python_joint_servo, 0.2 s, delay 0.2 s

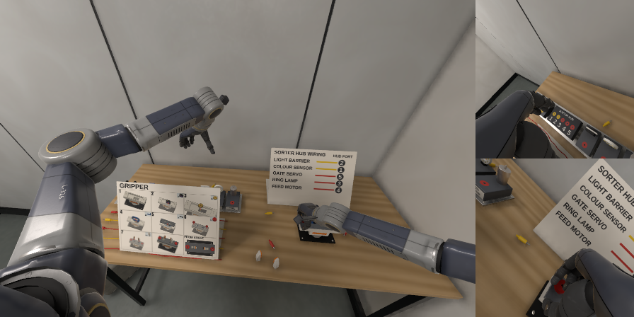R joints 38 78 -116 79 50 -32 50, 578 -152 101, 0 0 -100, 95 31 0, 12, tips 15 28 124, 16 67 125, 6 43 74, -10 40 66, -22 39 60. L joints 33 99 -84 67 60 -98 101, 636 285 383, 13 -8 -99, -36 -93 3, 96, tips 15 12 123, 21 -106 124, 4 -106 125, -13 -107 122, -28 -104 102. Torso joints 701. Base. Camera 120 20 756, 77 18 -61, 22 -98 0
right.servo_j([0.669, 1.361, -2.032, 1.387, 0.878, -0.567, 0.877])
right.gripper.move(0.012)
right.move_thumb(0.015, 0.028, 0.124)
right.move_index(0.016, 0.067, 0.125)
right.move_middle(0.006, 0.043, 0.074)
right.move_ring(-0.010, 0.040, 0.066)
right.move_little(-0.022, 0.039, 0.060)
left.servo_j([0.577, 1.732, -1.471, 1.173, 1.041, -1.711, 1.771])
left.gripper.move(0.096)
left.move_thumb(0.015, 0.012, 0.123)
left.move_index(0.021, -0.106, 0.124)
left.move_middle(0.004, -0.106, 0.125)
left.move_ring(-0.013, -0.107, 0.122)
left.move_little(-0.028, -0.104, 0.102)
torso.move(0.701)
base.move(0.000, 0.000, 0.000)

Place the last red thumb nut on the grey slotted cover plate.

right.servo_j([0.687, 1.404, -2.076, 1.291, 1.075, -0.468, 0.696])
right.gripper.move(0.003)
right.move_thumb(0.015, 0.036, 0.123)
right.move_index(0.016, 0.058, 0.124)
right.move_middle(0.006, 0.043, 0.070)
right.move_ring(-0.010, 0.040, 0.062)
right.move_little(-0.021, 0.039, 0.057)
left.servo_j([0.563, 1.736, -1.473, 1.166, 1.040, -1.718, 1.774])
torso.move(0.700)
base.move(0.000, 0.000, 0.003)
